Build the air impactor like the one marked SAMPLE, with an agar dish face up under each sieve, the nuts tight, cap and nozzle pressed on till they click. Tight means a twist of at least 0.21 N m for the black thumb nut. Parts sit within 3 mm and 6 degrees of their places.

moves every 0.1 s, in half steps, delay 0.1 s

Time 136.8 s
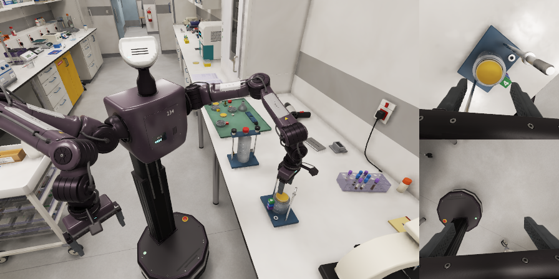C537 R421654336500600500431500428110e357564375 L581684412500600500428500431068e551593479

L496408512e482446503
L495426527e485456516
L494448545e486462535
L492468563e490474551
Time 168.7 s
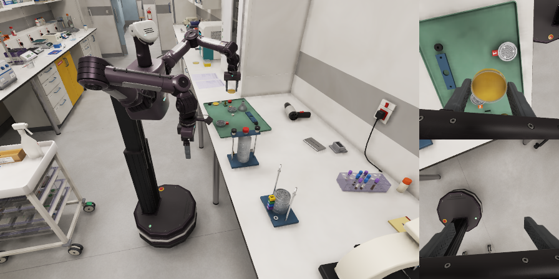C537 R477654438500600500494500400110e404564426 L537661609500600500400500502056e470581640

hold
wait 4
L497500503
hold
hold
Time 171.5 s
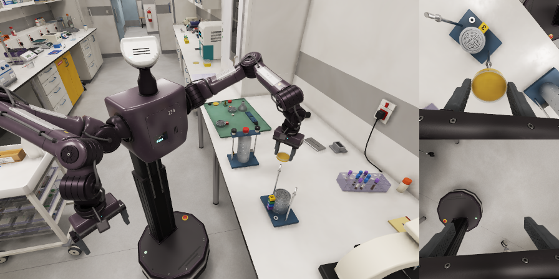C537 R422654336500600501431501428110e358564375 L579661428501600501425500566056e547581496

L501500508498500501500
hold
hold
hold
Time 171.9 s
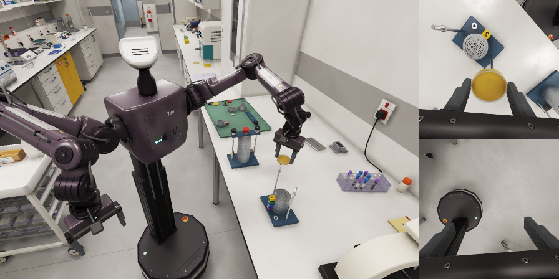C537 R421654337500600500431500428110e358564374 L579661428500600500425500567056e548581494

hold
hold
hold
hold
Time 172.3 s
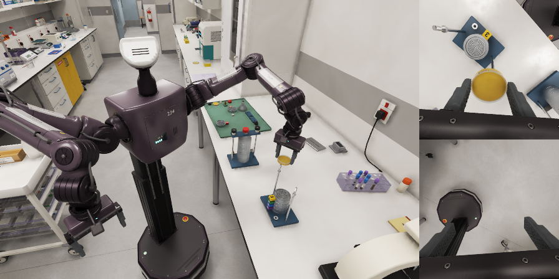C537 R421654336500600501431500428110e358564374 L579661426500600500425500567056e548581494

hold
L499498503
L500500489
L501502474
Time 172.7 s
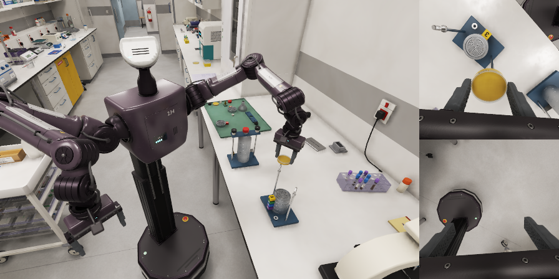C537 R421654336500600500431500428110e358564374 L579661427500600500425500567056e548581494

L503510452
L506522438
L505544447
L504564464
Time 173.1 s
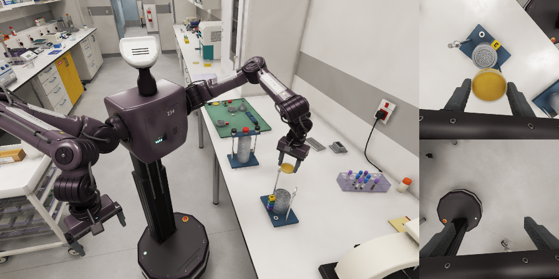C537 R421654336500600500431500428110e358564374 L580667414500600501425500567056e548583480

L501586487
L500600500e515546484
L500594504e514546486
L500576504e514548491
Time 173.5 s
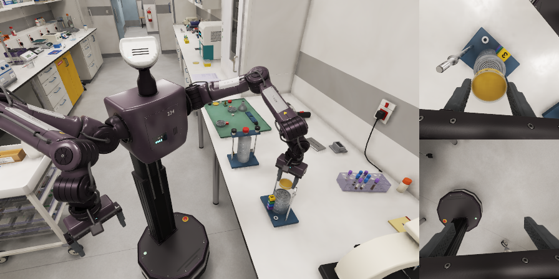C537 R421654336500600500431500428110e358564374 L581687412500600500425500567056e552592477

L499552503e509536495
L498530501e503522492
L497512503
hold
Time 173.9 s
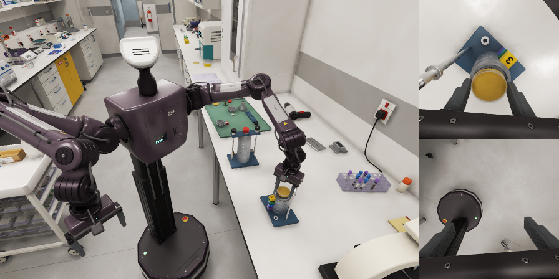C537 R421654336500600500431500428110e358564374 L581695412500600500425500567056e553598476

hold
hold
L501502502
L499508503
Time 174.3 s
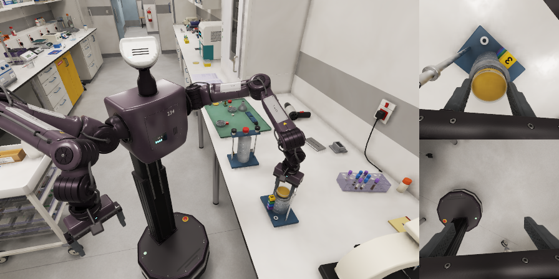C537 R421654336500600500431500428110e358564374 L581695412500600500425500567056e553598476

L499512503
L499514503
L499512503
L499510503
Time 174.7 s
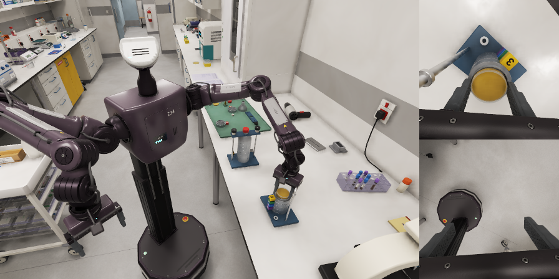C537 R421654336500600500431500428110e358564374 L581699412500600500425500567056e553600476

hold
hold
hold
L499500503500500500512
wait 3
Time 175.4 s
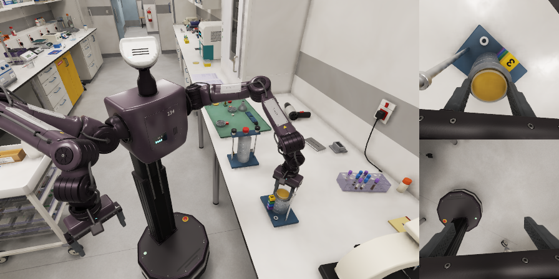C537 R421654336500600500431500428110e358564374 L581699412500600500425500567056e553600475

hold
L499500503
L499492503
L499480503
